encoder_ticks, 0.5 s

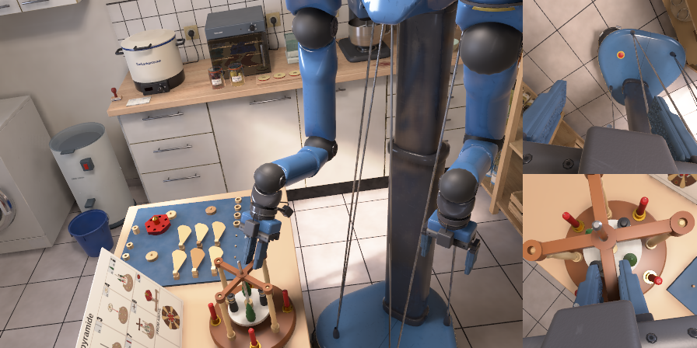R joints -12 -3 118 -5 -85 9, 505 -145 194, 50 2 -87, 4 -100 0, 22. L joints 8 -34 143 0 -108 -8, 220 235 175, 0 0 -100, 0 -100 0, 94. Torso joints 829. Base. Camera 1005 470 1008, -56 -60 -57, -65 75 -14
1913,2011,3387,1995,1082,2145,22,2141,1661,3671,2049,815,1958,94,829,0,0,2048

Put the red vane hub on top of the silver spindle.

1911,2005,3425,1994,1052,2145,23,2141,1660,3671,2050,815,1958,94,830,0,0,2048
